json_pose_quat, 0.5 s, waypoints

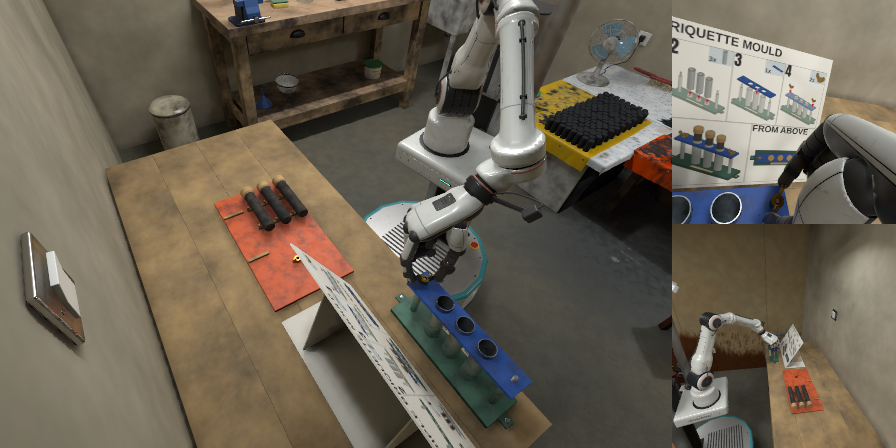R 619 331 152, 16 19 -97, 77 -64 0, 20, tips 22 38 176, 22 95 178, 9 64 89, -14 61 79, -31 59 72. Base. Camera 1067 513 782, -47 -48 -74, -74 68 3
{"arm": {"position": [0.619, 0.331, 0.152], "rotation": [0.053, -0.898, -0.421, -0.116], "gripper": 0.020, "thumb": [0.022, 0.038, 0.176], "index": [0.022, 0.095, 0.178], "middle": [0.009, 0.064, 0.089], "ring": [-0.014, 0.061, 0.079], "little": [-0.031, 0.059, 0.072]}, "base": [0.000, 0.000, 0.000]}

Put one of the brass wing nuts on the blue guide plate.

{"arm": {"position": [0.619, 0.331, 0.150], "gripper": 0.027, "thumb": [0.022, 0.033, 0.176], "index": [0.021, 0.099, 0.178], "ring": [-0.015, 0.061, 0.079], "little": [-0.030, 0.059, 0.072]}}
